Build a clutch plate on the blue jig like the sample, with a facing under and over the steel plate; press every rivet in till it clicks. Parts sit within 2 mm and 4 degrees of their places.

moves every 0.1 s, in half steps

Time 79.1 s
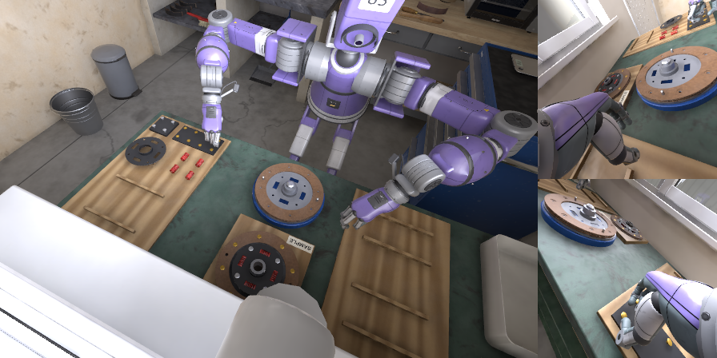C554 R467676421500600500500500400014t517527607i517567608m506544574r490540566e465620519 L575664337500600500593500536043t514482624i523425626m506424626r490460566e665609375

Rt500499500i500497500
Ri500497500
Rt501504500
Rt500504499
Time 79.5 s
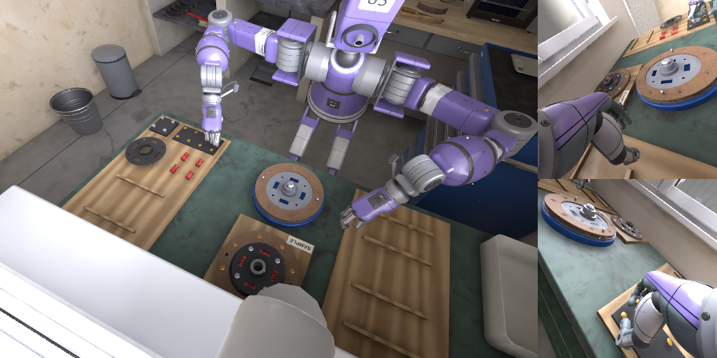C554 R467676421500600500500500400014t517526607i517565608m506544574r490540566e465620519 L575664337500600500593500536043t514482624i523425626m506424626r490460566e665609375

Rt500507497i501493497m500500499r500500499
Rt500501500i500499500m500500501r500500501
Rt500501500i500497500m500500501r501500500
R499502502t500499501i499503501r500500501
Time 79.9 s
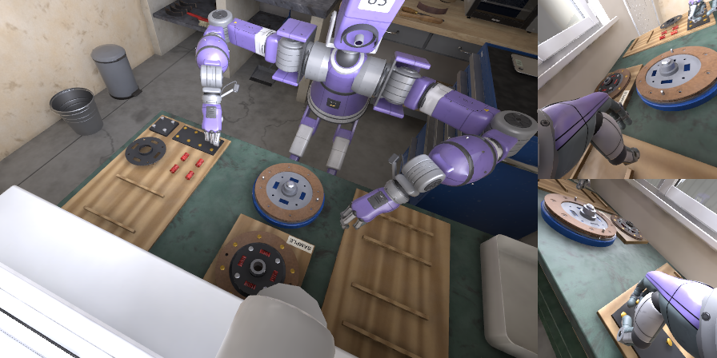C554 R467676421500600500500500400009t517529606i518563607m506543574r490540566e465620519 L575663337500600500593500536043t514482624i523425626m506424626r490460566e665609375

R500508503
R502514504i500502500
R502516501
R500512500
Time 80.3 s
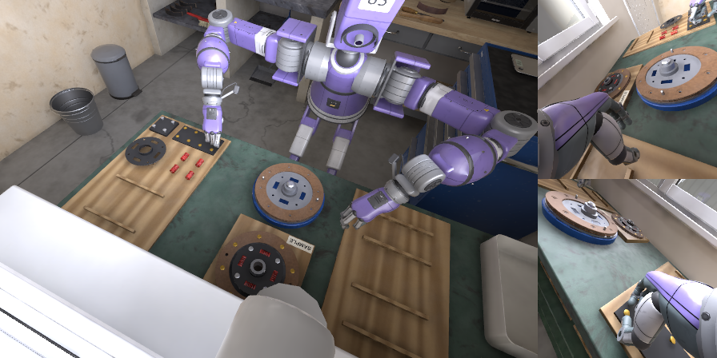C554 R467678422500600500500500400010t517529606i518565608m506543574r490540566e465620519 L575663337500600500593500536043t514482624i523425626m506424626r490460566e665609375

R500506500
hold
hold
hold
Rt500505500i500495500
